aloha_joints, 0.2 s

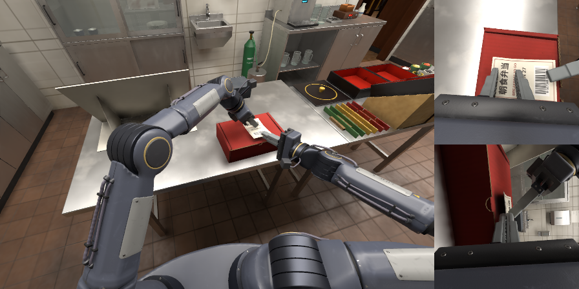R joints -70 -50 -83 130 -141 -4 -20, 453 -303 89, 89 42 -20, 21 1 98, 0. L joints -40 63 0 45 17 56 -54, 534 -285 93, 6 -65 -76, -100 -9 0, 28. Torso joints 385. Base. Camera 48 -20 547, 65 -16 -74, -23 -97 0
[-0.694, 1.107, -0.008, 0.793, 0.290, 0.984, -0.935, 0.25, -1.221, -0.879, -1.449, 2.261, -2.455, -0.075, -0.347, 0.00, 0.385, 0.000, 0.000, 0.000]

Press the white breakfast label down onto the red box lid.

[-0.695, 1.112, -0.010, 0.795, 0.287, 0.981, -0.936, 0.25, -1.220, -0.878, -1.448, 2.257, -2.456, -0.085, -0.347, 0.00, 0.385, 0.000, 0.000, 0.000]
